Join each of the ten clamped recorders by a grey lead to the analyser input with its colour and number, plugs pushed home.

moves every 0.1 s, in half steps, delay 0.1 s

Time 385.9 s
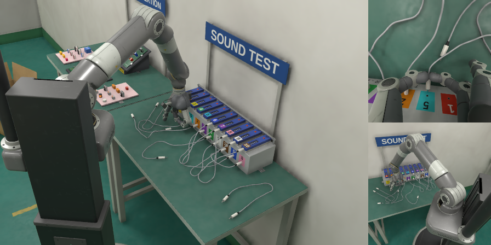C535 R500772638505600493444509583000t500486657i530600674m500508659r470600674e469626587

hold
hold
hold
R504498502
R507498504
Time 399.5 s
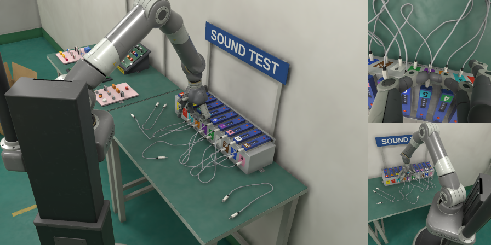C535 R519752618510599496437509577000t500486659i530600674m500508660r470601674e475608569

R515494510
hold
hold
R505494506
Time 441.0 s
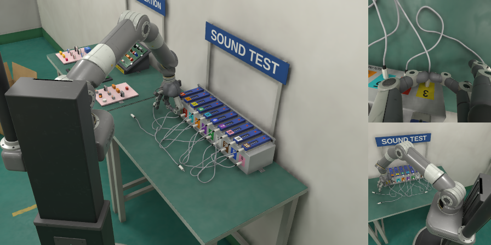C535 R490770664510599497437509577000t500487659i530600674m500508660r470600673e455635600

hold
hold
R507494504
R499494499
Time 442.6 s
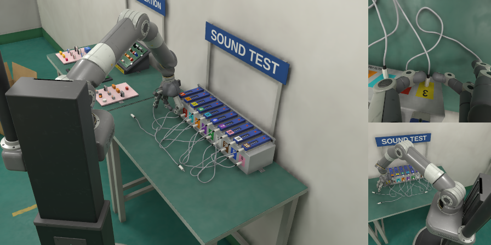C535 R489770664511599497437509577015t500479658i530612667m500518660r470612667e454633600

Ri500512491r500510493
Rr500508494
Ri500505496
Rr500504497
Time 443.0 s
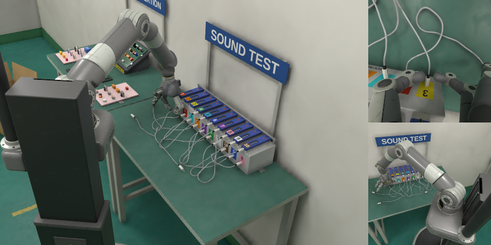C535 R489770664511599497437509577016t500479658i530624658m500518660r470624658e454633600

R499498499i500501499
R495488494
R485470490
R477454472500506500500i500502498r500502498
R471446445500518503500
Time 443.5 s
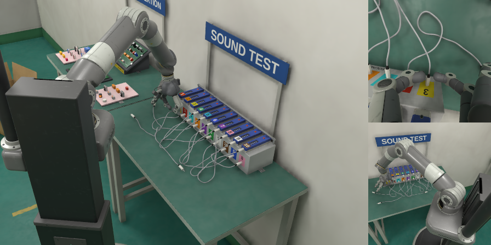C535 R487765662511599498437509577016t500479658i530622660m500518660r470623659e452625598

R482438422500534503500
R505434405501548504500
R519438395501558504500
R525448386501564504500
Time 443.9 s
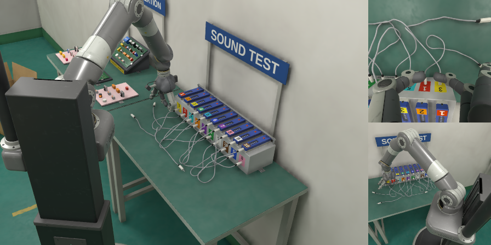C535 R485752645508600497462506592016t500479658i530622660m500518660r470623659e450606587

R524462382503566506500r500503497
R523476378504568504500
R526486375503570503500
R527492374503570503500
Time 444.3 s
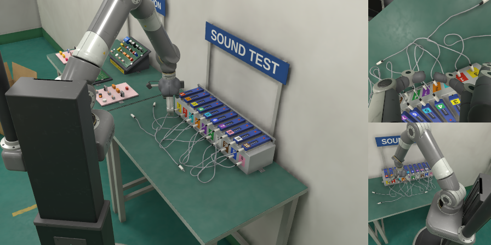C535 R489744618504600498512502599016t500479658i530622660m500518660r470623659e452593573

R524496376504570502500
R524502376504570502500
R524506376504568502500
R523506381504566499500
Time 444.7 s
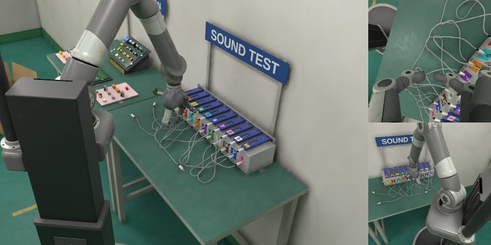C535 R494744590502600500562499579016t500479658i530622660m500518660r470622659e456587561

R519518400503554497500
R512544431501536499500
R507556463500520500500
R503546486499508501500
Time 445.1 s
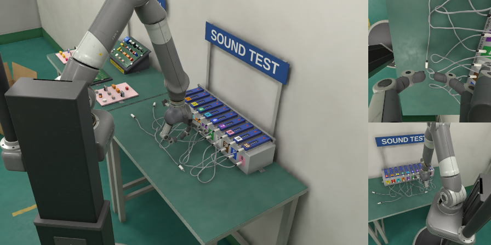C535 R498750571503600502586496551016t500479658i530622660m500518660r470622659e465590556

R500528497
hold
hold
hold
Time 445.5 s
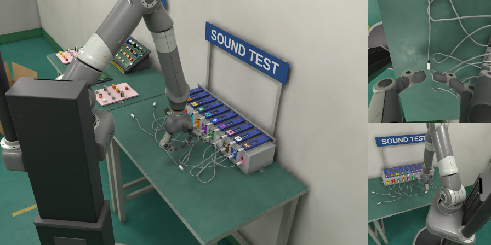C535 R498756570503600502587497550016t500479658i530622660m500518660r470622659e467593557

R499500501
hold
hold
R500524500500498500500
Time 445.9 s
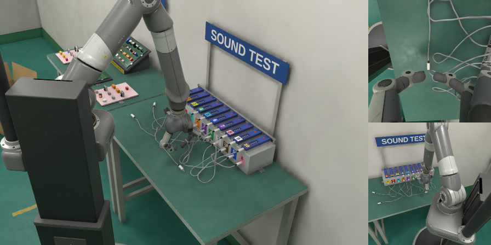C535 R498756570503600502587497550016t500479658i530622660m500518660r470622659e467593558

R500548500
R501564501501496499500
R500570500501494499500
R499568499500494500500
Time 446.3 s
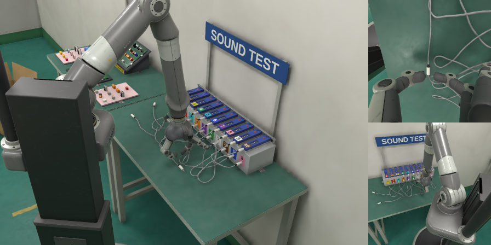C535 R498769570503600502585497553016t500479658i530622659m500518660r470622659e477603560

R500560500i500504496
R500546500501498499500i500504496
R497530497i500504496
R497514497i500504496
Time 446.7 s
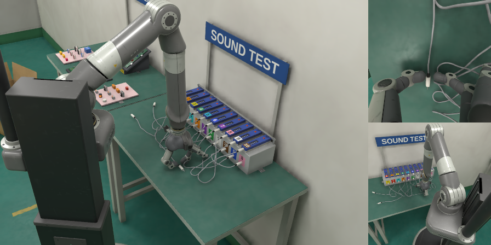C535 R498779570503600502584496554017t500479658i530624658m500519660r470622659e484612561

Ri500504495
Rt500504500i500502498m500495500r500502498
Rt500505500i500501499
Ri500501499m500495500
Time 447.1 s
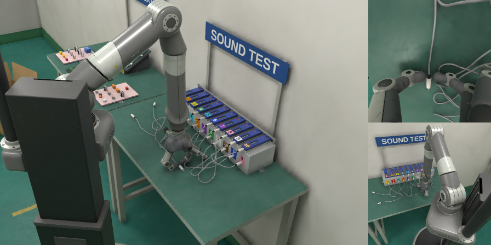C535 R498780570504600503584496554014t500481658i530624658m500518661r470622660e484613561

R499502499499500501500t500504500m500500499
Rt500504500
hold
Rt500504500
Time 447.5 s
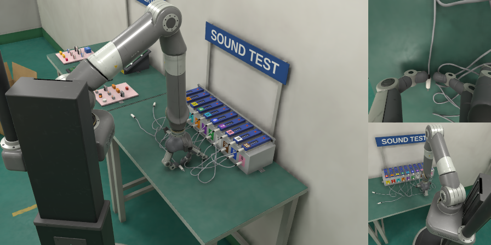C535 R498780570503600502584496554010t500485658i530623659m500519660r470621660e484613561

Rt500504500
Rm500500501
Rt500500499i500501499m500497499
Rt500500498i500497502m500494498r500499501
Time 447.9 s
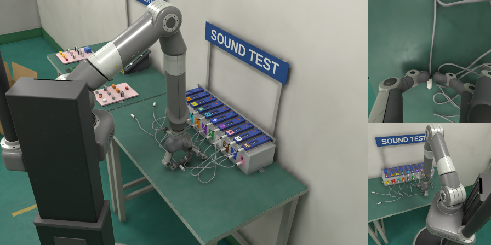C535 R498780570503600502584496554007t500488658i530623659m500519660r470621660e484613561

Rt500500498i500494505r500495504
Ri500492506r500493505
Rt500501500i500494504r500493505
Rt500502502i500509492m500497502r500508493
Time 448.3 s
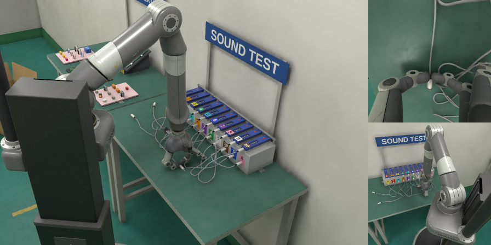C535 R498780570503600502584496554002t500489656i530614666m500513658r470615665e484613561

hold
Rt500503501m500501502
Rt500500499i500507494m500498500r500503498
Rt500502499i500501499m500495498r500494505
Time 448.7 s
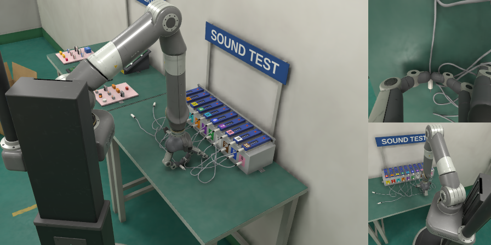C535 R498780570503600502584496554000t500490658i530621661m500513660r470625657e484613561

Ri500496503
Rt500502499i500493505r500491508
R499498499i500494505r500495504
R499496499i500497502r500497502
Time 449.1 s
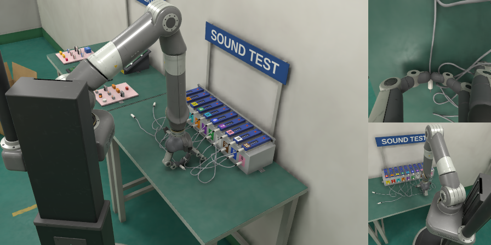C535 R498779570503600502584496554000t500490657i530613667m500512660r470614666e483612561

R499494499i500499501
R500492500
R500486500t500501499i500502498m500498499r500499501
R500478500i500504497r500499500
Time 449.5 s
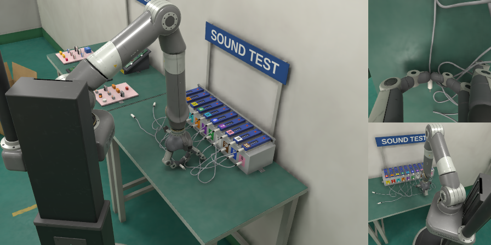C535 R498777570503600502584496554000t500490658i530611668m500512660r470612667e482611561

R500470500i500504497r500501499
R500468500i500506496r500503497
R500472500
R500478500
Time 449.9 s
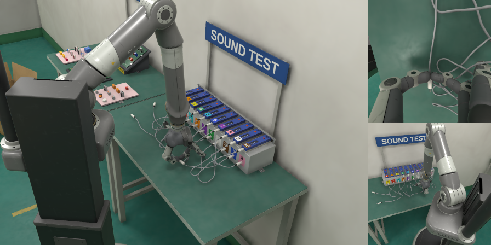C535 R498771570503600502584496554000t500490658i530614666m500512660r470609670e479605560

R500488500
hold
hold
hold
R500474500
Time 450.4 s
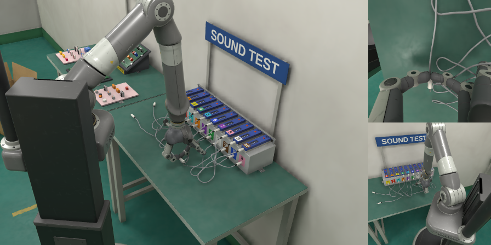C535 R498769570503600502584496554000t500490658i530616665m500512660r470609669e478604560

R500448500
R500428500
R499420501500498500500
R500418511499492501500
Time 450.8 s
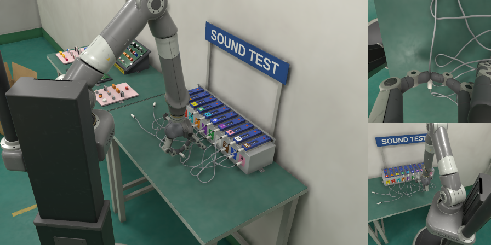C535 R498757570503600502584496554000t500490658i530616665m500512660r470609669e467592556

R498426527497482503500
R496452561497458503500r500507495
R495480592496434504500t500502499i500499500m500497498r500506496
R495494606493424504500i500498501m500496498r500504497e487520548
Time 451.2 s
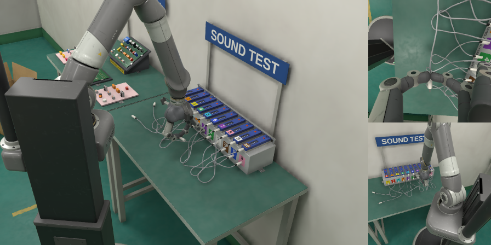C535 R497744580502600502569498573000t500490658i530616665m500512660r470611668e458587558

R493496607494422503500i500496503r500500499e488524549
R492496609496422501500i500492505r500498501e496526545
R492498609494422500500i500492505r500495503e501530543
R495504609494422500500i500495503r500492505e503536544
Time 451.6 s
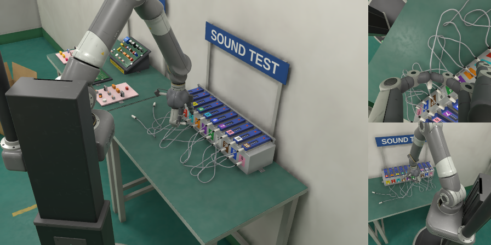C535 R496743604500600497515503599000t500490658i530610669m500512660r470612667e457593568

R493510607496424498500i500495503r500492505e504540545
R491514602497428497500i500495503r500493504
R494522590497436497500
R509536568497456497500r500496502
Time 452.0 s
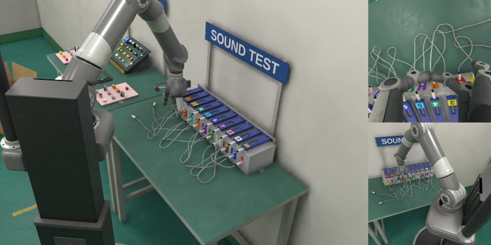C535 R495745627504600493459507591000t500490658i530603672m500512660r470604672e458602579

R524544549499478499500
R527534532501492499500
R525516518
R514502509
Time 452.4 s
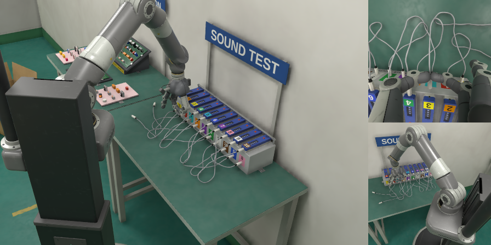C535 R500753637506600492445509583000t500490658i530602673m500512660r470601673e462612584

R504500502m500497499r500501499
Rt500501499i500503498m500498499r500504498
Ri500505497r500506496
R500500500500498500500i500506496r500507496
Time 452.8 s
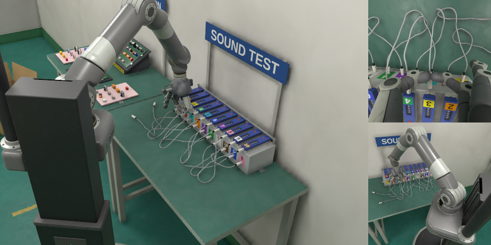C535 R501753637506600493445509583000t500490658i530603672m500512660r470603672e462612584

R500500500i500505497
hold
hold
R504498502i500502499r500502499
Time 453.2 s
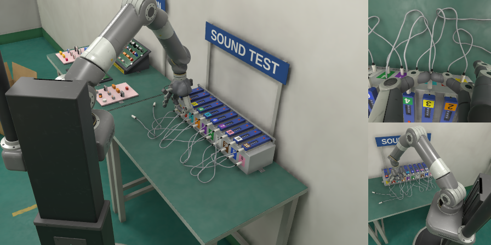C535 R501753637506600493444509582000t500490657i530609669m500512660r470608669e462612584

R508498506
R508500506
R506502503
R506502503
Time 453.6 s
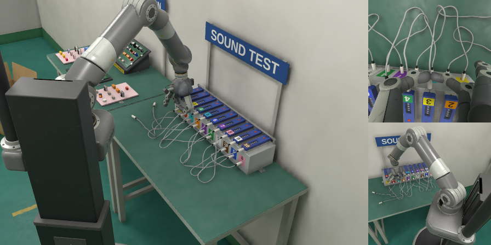C535 R502753638506600493444509582000t500490657i530611668m500512660r470610668e463613584

R504502504
R506502503500498500500
R507500502
R504500502500498500500
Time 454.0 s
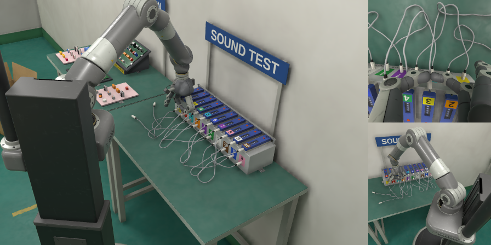C535 R504754639506600493443509582000t500490658i530611668m500512660r470610668e464614584

hold
R501500501
Rt500502499i500499500r500499500
R503498500i500498501m500497499r500497501
R503494503501498499500t500503499i500497502m500496498r500495503
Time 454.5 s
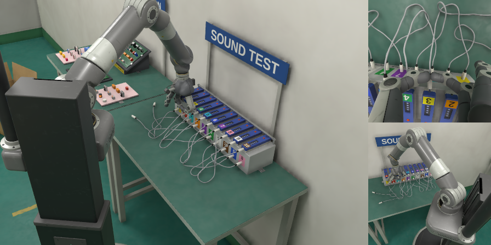C535 R504754639506600493443509582000t500489658i530610668m500512660r470610668e464614584

R503488503503496497500i500494503r500494504
R501488504504494496500i500494504
R504490507503492494500t500503498i500495503r500495503
R505492509503492494500i500496502
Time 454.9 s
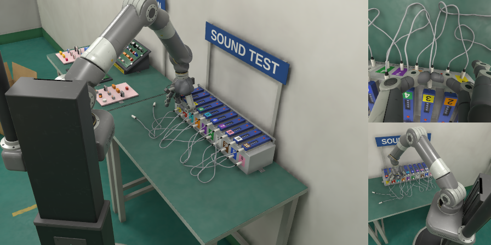C535 R504752639508600495440509580000t500489658i530604672m500512660r470604672e463612584

R508494509503492497500
R510496510
R514496512501496499500
R516496515
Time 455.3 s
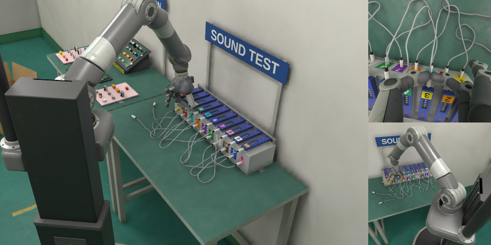C535 R504752640509599497437509577000t500489658i530601673m500512660r470602673e463612584

R518494516
R515496513
R514494512i500499500m500495498r500498501
hold
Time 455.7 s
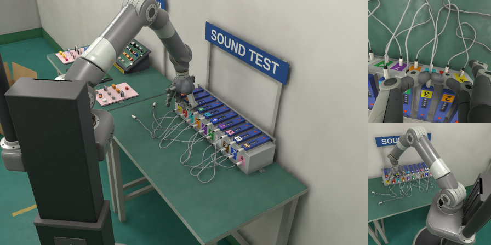C535 R505752641510599496437509577000t500489658i530601673m500512660r470601673e463613584

hold
R505494506
R497494500
R496494498
hold
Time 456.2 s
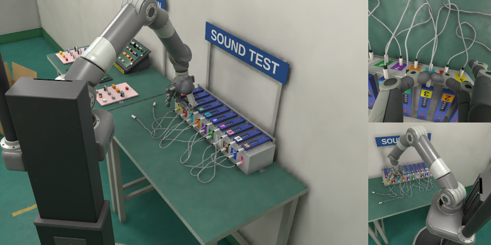C535 R505752641510599497437509577000t500489659i530599673m500511660r470600674e462612583

hold
Rt500502499m500498499
Rt500500499m500501500
Rt500498500m500502500
Rt500497500m500503500
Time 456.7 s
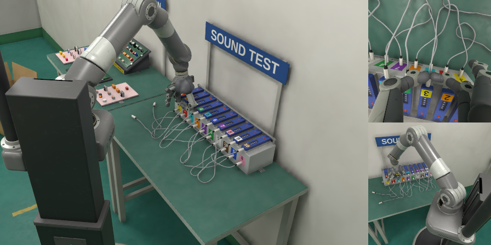C535 R505751641510599497437509577000t500488659i530599673m500512660r470600674e462611583

Rt500495500m500504500
R500502500t500491499i500511494m500507500r500511494
Rt500493499i500518489m500505500r500516490
Ri500518488r500516490
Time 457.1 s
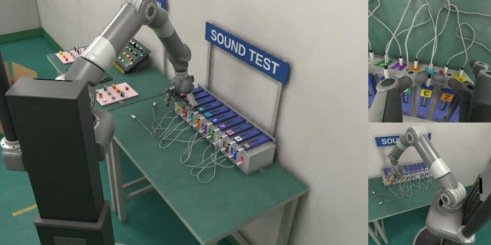C535 R505751641510599497436509577013t500481658i530608669m500518660r470608670e462611583

Ri500515490r500514489
Ri500508494r500510492
Ri500506496r500507494
Rr500505496
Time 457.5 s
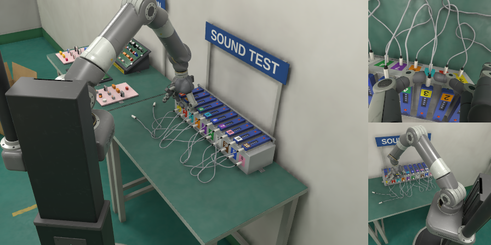C535 R505751641510599497436509577016t500479658i530621661m500519660r470622659e462611583

hold
R500498500i500504496
R494488497
R485470490
R465464486500492500500i500503497
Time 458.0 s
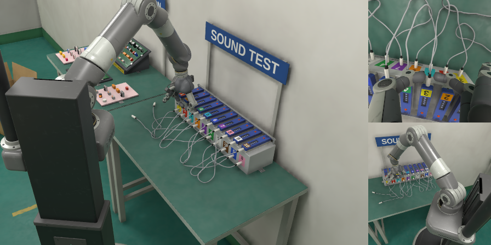C535 R504749640510599497436509577016t500479658i530621660m500519660r470625657e461608582

R438470486500478503500
R416488501500456503500i500503497
R406506525500430506500
R400522539498414507500
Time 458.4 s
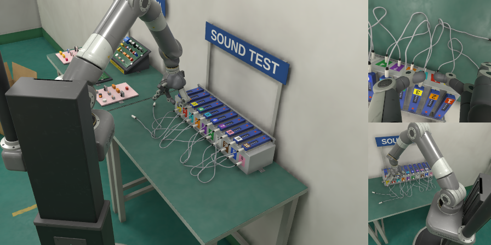C535 R489745640509600500419507558016t500479658i530620661m500519660r470625657e457602579

R398534543498410507500i500503497
R397542544497410508500
R397548544497410508500i500503497
R402550542496416507500i500503497
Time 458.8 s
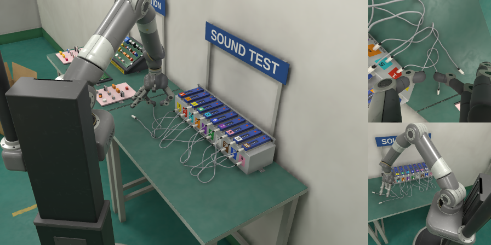C535 R466752650502600502400502492016t500479658i530618662m500519660r470625657e458610585

R409546538497422506500i500506494
R425542531497434506500
R442540526497450503500
R461538517499466501500
